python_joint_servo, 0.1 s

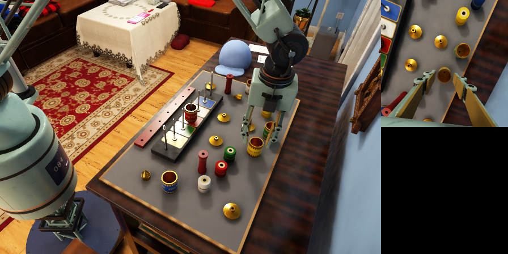R joints 0 43 95 0 42 105, 851 3 85, 0 0 -100, 97 -26 0, 61. Torso joints 186. Camera 622 -562 707, 0 70 -71, 100 0 0
arm.servo_j([-0.004, 0.743, 1.664, -0.003, 0.736, 1.840])
arm.gripper.move(0.061)
torso.move(0.186)

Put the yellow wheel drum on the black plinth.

arm.servo_j([-0.004, 0.756, 1.672, -0.003, 0.712, 1.841])
